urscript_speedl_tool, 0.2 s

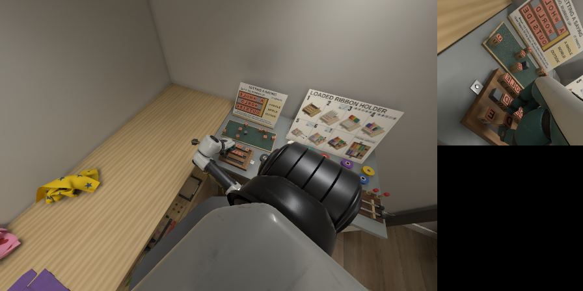R 45 674 412, 25 96 -11, 43 -1 90, 6, tips 15 31 124, 16 61 125, 7 45 63, -10 42 56, -22 41 51. Base. Head -44 55. Camera 737, 0 82 57, 100 0 0

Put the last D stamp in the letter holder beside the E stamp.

speedl(in_tool([0.007, 0.004, 0.030, 0.00, 0.00, 0.00]), a=5)
rq_move(255)
set_thumb([0.000, 0.000, 0.000])
set_index([0.000, 0.000, 0.000])
set_middle([0.000, 0.000, 0.000])
set_ring([0.000, 0.000, 0.000])
set_little([0.000, 0.000, 0.000])
set_base([0.000, 0.000, 0.00])
set_head([0.00, 0.00])
